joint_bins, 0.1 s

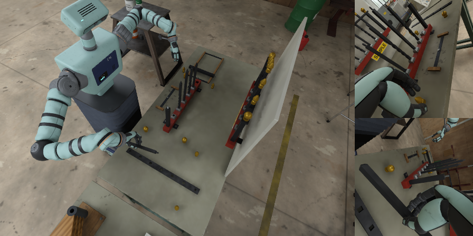R joints 38 72 -17 110 123 -82 -39, 475 -269 176, 41 -2 -91, -2 100 -4, 7, tips 13 30 104, 20 49 105, 5 49 105. L joints -46 77 48 127 120 -66 -7, 299 418 142, 1 0 -100, -82 58 0, 24, tips 13 -21 104, 20 -57 105, 5 -58 105. Torso joints 265. Base. Camera 805 -524 1015, -24 49 -84, 88 48 4

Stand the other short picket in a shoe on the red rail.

133 124 125 143 107 136 140 0 128 128 128 128 128 128 128 128 128 128 128 128 128 128 128 128 74 128 128 128 128 128 128 128 128 128 128 128 128 128
